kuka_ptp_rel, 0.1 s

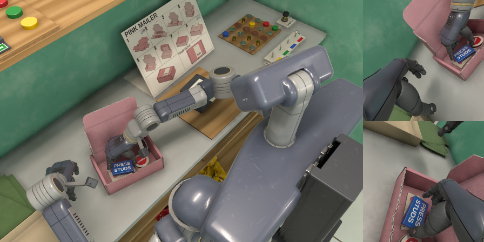R joints 4 70 -85 78 57 -55 22, 488 143 49, 0 0 -100, 58 82 0, 52, tips 15 -1 124, 16 88 128, 6 45 62, -10 43 56, -22 42 51. L joints 75 61 -60 98 81 -82 -26, 479 320 153, 7 -6 -100, -79 61 -9, 68, tips 15 -5 124, 24 -88 125, 6 -88 125, -10 -40 66, -21 -40 59. Torso joints 549. Base. Camera -131 490 1117, 43 -46 -78, -74 -68 -1

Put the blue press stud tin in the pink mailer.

R: PTP_REL {A1 -0.17, A2 2.19, A3 1.39, A4 2.56, A5 0.66, A6 -3.15, A7 2.52}
R: GRIP(55.7)
R: SET_thumb({thumb_x -0.1, thumb_y -4.5, thumb_z -0.1})
R: SET_index({index_x 0.0, index_y 5.6, index_z -0.9})
R: SET_middle({middle_x 0.0, middle_y -1.1, middle_z 5.0})
R: SET_ring({ring_x 0.2, ring_y -2.3, ring_z 4.3})
R: SET_little({little_x -0.7, little_y -0.1, little_z 3.4})
L: PTP_REL {A1 -0.04, A2 0.11, A3 0.08, A4 -0.01, A5 0.08, A6 -0.06, A7 0.07}
L: GRIP(67.6)
SET_torso({t1 -0.8})
